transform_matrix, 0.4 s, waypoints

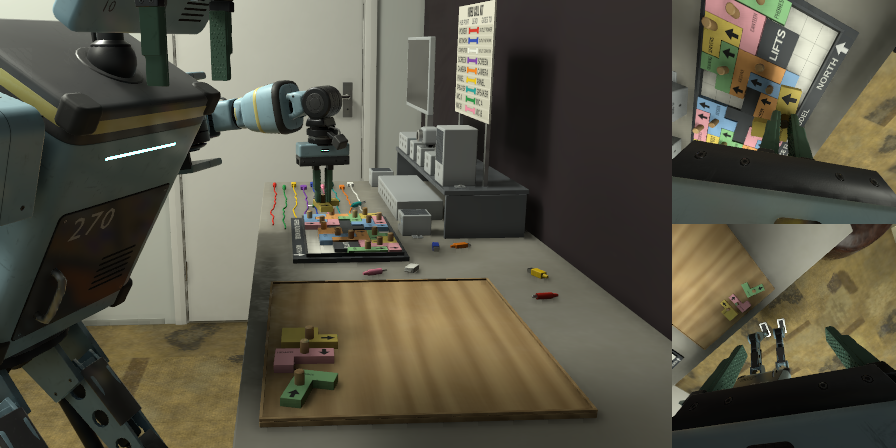R 411 -232 414, 0 0 -100, 0 -100 0, 110. L 228 568 111, 0 0 -100, -82 -58 0, 12. Base. Camera 831 -895 444, -35 90 -24, 93 36 0
right matrix: 1.000 0.000 0.002 0.411 0.000 -1.000 0.001 -0.232 0.002 -0.001 -1.000 0.414; gripper: 0.110
left matrix: 0.579 -0.815 0.003 0.228 -0.815 -0.579 0.004 0.568 -0.001 -0.004 -1.000 0.111; gripper: 0.012
base: 0.000 0.000 0.000

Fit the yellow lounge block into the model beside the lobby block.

right matrix: 1.000 0.000 0.002 0.411 0.000 -1.000 0.000 -0.232 0.002 0.000 -1.000 0.414
left matrix: 0.437 -0.900 0.004 0.188 -0.900 -0.437 0.010 0.597 -0.008 -0.008 -1.000 0.077; gripper: 0.000
